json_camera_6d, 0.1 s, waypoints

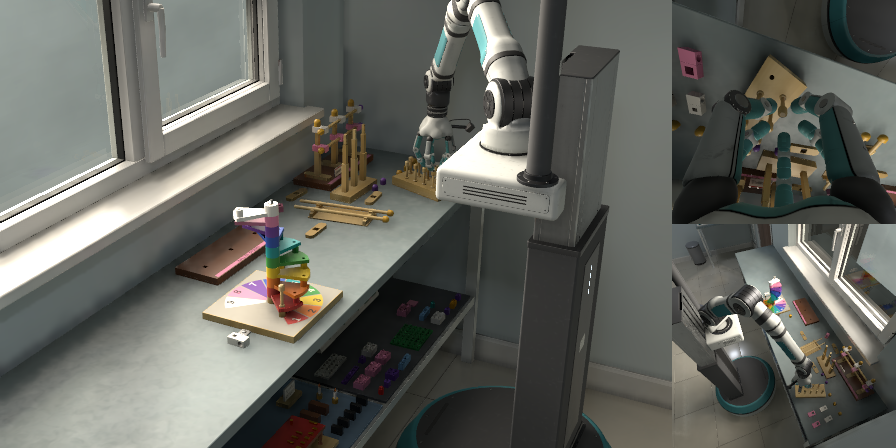R 293 -181 2895, -1 91 41, -90 17 -41, 38, tips 0 -27 146, 25 -8 147, 16 22 147, -16 22 146, -26 -8 146. Base. Camera 1865, 0 -91 -41
{"arm": {"position": [0.293, -0.181, 2.895], "rotation": [0.443, 0.369, -0.817, -0.897, 0.175, -0.407], "gripper": 0.038, "thumb": [0.000, -0.027, 0.146], "index": [0.025, -0.008, 0.147], "middle": [0.016, 0.022, 0.147], "ring": [-0.016, 0.022, 0.146], "little": [-0.026, -0.008, 0.146]}, "base": [0.000, 0.000, 0.000]}

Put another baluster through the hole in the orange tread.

{"arm": {"position": [0.292, -0.170, 2.902], "rotation": [0.439, 0.373, -0.818, -0.899, 0.175, -0.402], "gripper": 0.030, "thumb": [0.000, -0.023, 0.146], "index": [0.022, -0.007, 0.147], "middle": [0.013, 0.018, 0.147], "ring": [-0.014, 0.019, 0.146], "little": [-0.021, -0.007, 0.146]}, "base": [0.000, 0.000, 0.000]}
